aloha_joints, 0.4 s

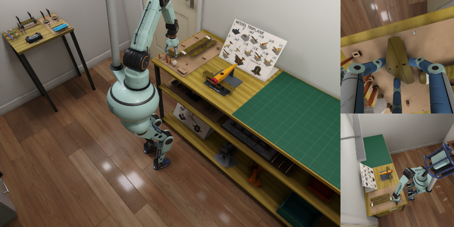R joints -35 38 108 -9 28 74, 372 278 826, 0 0 -100, 85 -52 0, 55, tips 0 -36 146, 31 18 146, -30 16 146. Torso joints 278. Base. Camera -402 -1114 2016, 29 57 -77, 86 -50 -4
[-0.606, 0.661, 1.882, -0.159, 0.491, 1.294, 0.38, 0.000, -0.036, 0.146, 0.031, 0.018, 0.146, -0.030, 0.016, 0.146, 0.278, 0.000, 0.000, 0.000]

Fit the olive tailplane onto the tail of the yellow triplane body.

[-0.584, 0.601, 1.891, -0.139, 0.541, 1.251, 0.28, 0.000, -0.033, 0.146, 0.025, 0.014, 0.145, -0.025, 0.015, 0.146, 0.278, 0.000, 0.000, 0.000]
